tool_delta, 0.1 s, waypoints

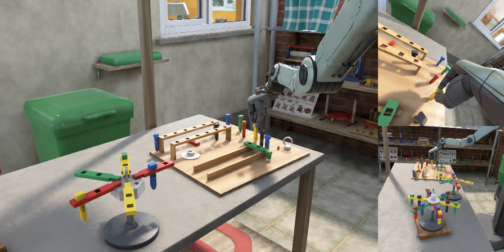R 273 489 1357, 0 100 0, -39 0 92, 0, tips 19 42 148, 21 70 150, 8 52 85, -13 48 75. Base. Camera 582, -1 34 94, 100 2 0

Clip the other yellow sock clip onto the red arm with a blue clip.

R502499492500500500500t502519493i503481493m500500497r500500499 B500500500
